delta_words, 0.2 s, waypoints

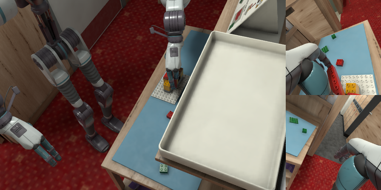R -463 848 413, 1 100 0, 79 -1 -61, 119, tips 21 -14 152, 30 130 154, 6 130 155. L 22 956 792, -1 100 0, 1 0 100, 60, tips 22 -4 154, 21 -113 155, 9 -56 78. Base. Camera 1096, -10 80 59, 99 12 0

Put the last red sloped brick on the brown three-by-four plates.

R up 1 tipaway 0t500500500i500500500 L right 12 up 3 away 25 cw 10 close 15t502464497i503537498m500500500 B500500500
